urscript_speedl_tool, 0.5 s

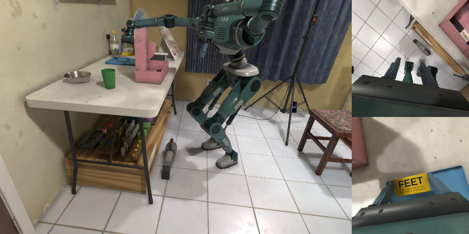R -358 311 1638, -7 88 -47, -99 -1 14, 87. L 137 214 1152, -20 98 -7, -37 -1 93, 50. Base. Camera 1153, 2 47 88, 100 -4 0

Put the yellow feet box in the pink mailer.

speedl(in_tool([0.007, -0.049, -0.003, -0.11, -0.03, 0.26]), a=5) # right
rq_move(76) # right
speedl(in_tool([0.000, 0.000, 0.000, 0.00, 0.00, 0.00]), a=5) # left
rq_move(138) # left
set_base([0.000, 0.000, 0.000])
